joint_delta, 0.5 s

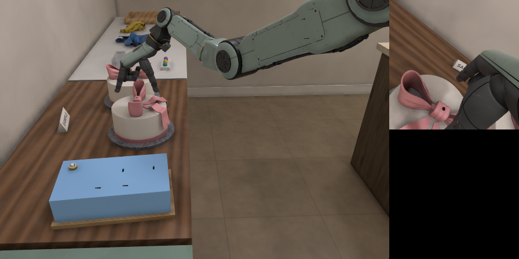R joints 20 53 48 33 -81 -58, 817 -141 1043, 2 2 -100, 78 62 3, 82, tips 20 -13 147, 20 122 149, 8 53 89, -13 48 80. Torso joints 735. Base. Camera 14 631 1523, 50 -70 -51, -82 -58 -1

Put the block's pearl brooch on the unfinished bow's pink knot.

R459452642482438578475t500520501i499487501m500500500r500500500 B500500500
